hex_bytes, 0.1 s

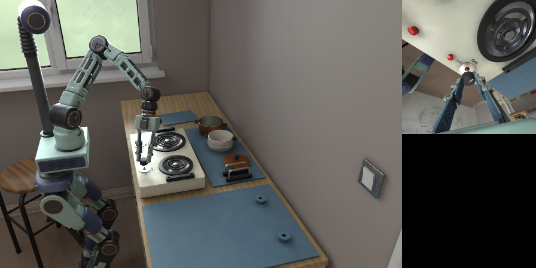R -256 873 1341, -12 88 -45, 97 0 -25, 34. Base. Camera 1009, 0 49 87, 100 0 0

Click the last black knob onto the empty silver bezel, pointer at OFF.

8088008118057F780ED5D800800800
